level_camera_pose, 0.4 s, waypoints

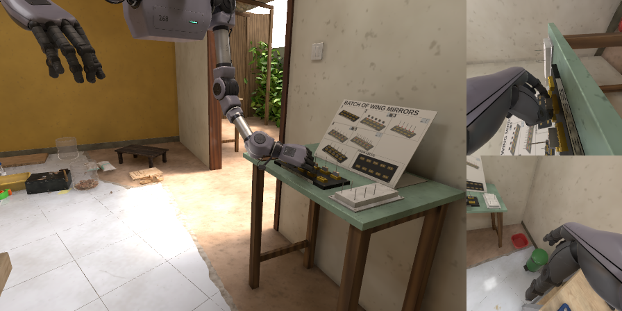R -293 9 523, 7 98 17, 89 1 -46, 96, tips 15 -12 123, 26 105 124, 5 106 125, -16 106 122, -40 102 103. L 298 358 968, 78 53 33, -50 21 84, 10, tips 15 -30 124, 22 -64 125, 5 -45 63, -12 -43 56, -28 -39 51. Base. Camera 384, 0 30 95, 100 -1 0
R427502381507598517589501454096t500500500i500500500m500500500r500500500l500500500 L575589492578553533450521584010t500500500i500500500m500500500r500500500l500500500 B500500500

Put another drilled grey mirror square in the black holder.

L574589492578553533450521584011t500501500i500499500l500501500
